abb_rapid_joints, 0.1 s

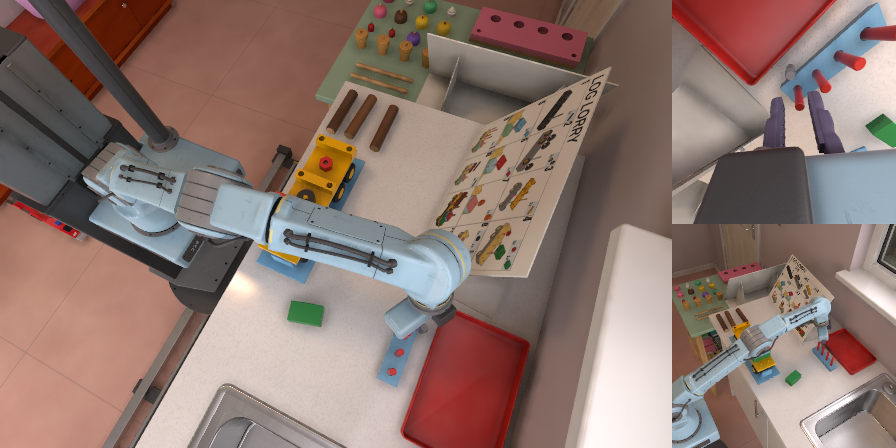R joints 6 56 22 41 -53 89 15, 780 -10 101, 20 -12 -97, -51 -86 0, 24. Torso joints 483. Base. Camera 709 -151 769, -21 32 -92, 90 42 -6
MoveAbsJ [6.2,56.2,22.5,41.3,-53.2,88.6,14.9], vmax, fine, tool0;
g_MoveTo 24.3;
Set_torso [483.4];
Set_base [0.0,0.0,0.0];

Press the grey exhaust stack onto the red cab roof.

MoveAbsJ [6.2,59.0,22.3,40.1,-53.0,86.1,14.7], vmax, fine, tool0;
Set_base [0.0,-0.1,0.0];
